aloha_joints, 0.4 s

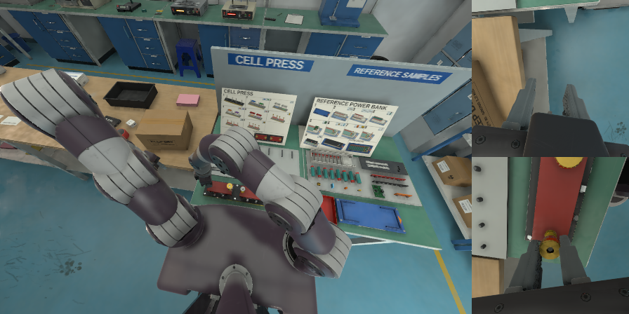R joints -60 47 16 86 -1 31 -49, 285 195 914, 1 -1 -100, -94 -34 0, 27. L joints 54 34 -8 138 -146 -19 -11, 269 410 990, 15 -10 -98, -96 23 -17, 39. Torso joints 778. Base. Camera 9 14 1639, 52 9 -85, 16 -99 0
[0.945, 0.595, -0.147, 2.409, -2.550, -0.328, -0.185, 0.42, -1.044, 0.813, 0.286, 1.495, -0.016, 0.547, -0.859, 0.28, 0.778, 0.000, 0.000, 0.000]

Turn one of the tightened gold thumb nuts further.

[0.945, 0.595, -0.147, 2.409, -2.550, -0.328, -0.184, 0.42, -1.038, 0.809, 0.299, 1.485, 0.002, 0.545, 0.098, 0.18, 0.778, 0.000, 0.000, 0.000]
